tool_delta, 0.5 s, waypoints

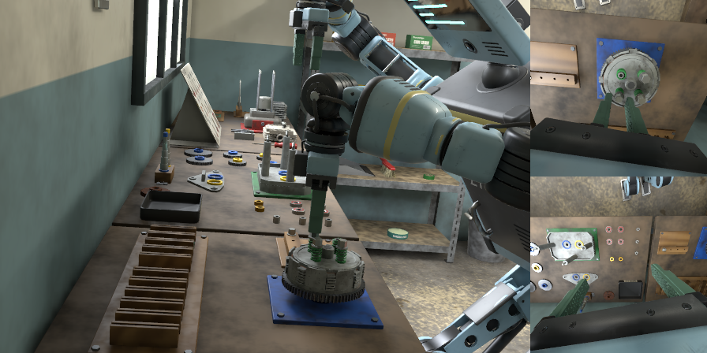R 101 73 1440, 0 100 0, 27 0 -96, 110. L 108 302 954, -1 100 1, -10 1 -100, 24. Base. Camera 434, 2 24 97, 100 -8 0

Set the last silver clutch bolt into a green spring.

R500500500 L475347501500501431492 B500500500
